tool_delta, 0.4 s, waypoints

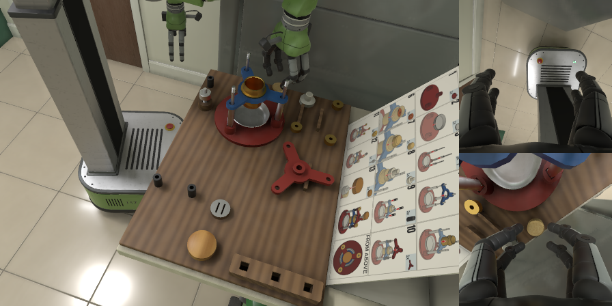R 170 593 674, 0 100 0, -57 0 82, 38, tips 19 -27 146, 18 27 147, -18 27 147, -18 -27 147. L -145 831 1087, 0 100 0, 2 0 -100, 126, tips 18 74 147, 18 -74 147, -18 -74 147, -18 74 147. Base. Camera 1526, 5 81 58, 100 -6 0

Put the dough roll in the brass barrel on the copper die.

R500500538500500500499t500500500i500500500m500500500r500500500 L500500500 B500500500
